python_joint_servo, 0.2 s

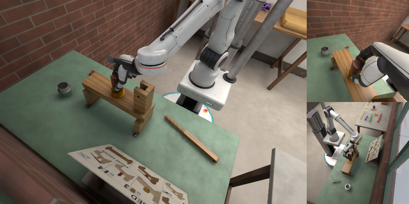R joints 19 9 109 -70 86 124, 484 -326 234, 26 -30 -92, -78 -63 -1, 39, tips 21 35 176, 34 95 178, 9 96 177, -14 61 80, -31 59 72. Torso joints 413. Base. Camera 850 11 757, -56 -22 -80, -49 86 11
arm.servo_j([0.323, 0.155, 1.908, -1.213, 1.501, 2.158])
arm.gripper.move(0.039)
arm.move_thumb(0.021, 0.035, 0.176)
arm.move_index(0.034, 0.095, 0.178)
arm.move_middle(0.009, 0.096, 0.177)
arm.move_ring(-0.014, 0.061, 0.080)
arm.move_little(-0.031, 0.059, 0.072)
torso.move(0.413)
base.move(0.000, 0.000, 0.000)

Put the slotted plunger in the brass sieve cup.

arm.servo_j([0.324, 0.165, 1.921, -1.209, 1.478, 2.183])
arm.gripper.move(0.025)
arm.move_thumb(0.024, 0.064, 0.168)
arm.move_index(0.032, 0.079, 0.174)
arm.move_middle(0.009, 0.082, 0.172)
arm.move_ring(-0.015, 0.061, 0.080)
arm.move_little(-0.030, 0.059, 0.073)
